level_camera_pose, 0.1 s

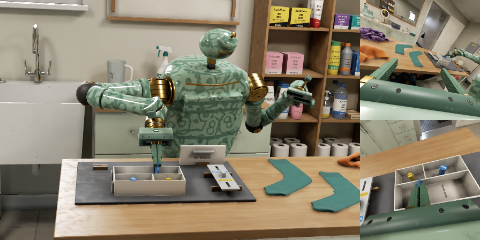R -44 566 1586, 12 67 -73, -99 0 -16, 3. L 541 473 2198, -21 7 -97, -96 -19 20, 110. Base. Camera 652, 1 26 97, 100 -5 0
R489641646512567427401500484003 L635618800479507403404481520110 B500500500

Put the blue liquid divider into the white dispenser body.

R489644646512568428401501484000 L635618799
